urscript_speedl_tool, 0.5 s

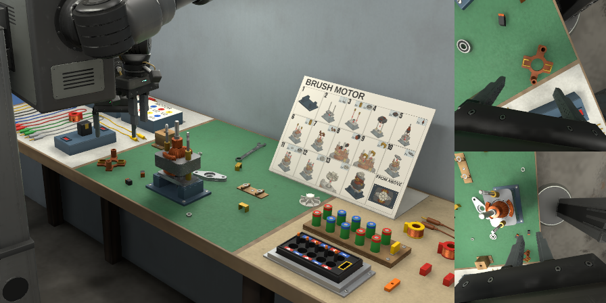R -223 575 1540, 1 100 -2, -60 -1 -80, 25. L -329 707 1769, 0 100 0, -100 0 0, 98. Base. Camera 1678, 0 40 92, 100 -1 0

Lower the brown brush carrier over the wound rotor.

speedl(in_tool([0.000, 0.000, 0.000, 0.00, 0.00, 0.00]), a=5) # right
rq_move(197) # right
speedl(in_tool([0.000, 0.000, 0.000, 0.00, 0.00, 0.00]), a=5) # left
rq_move(28) # left
set_base([0.000, 0.000, 0.001])
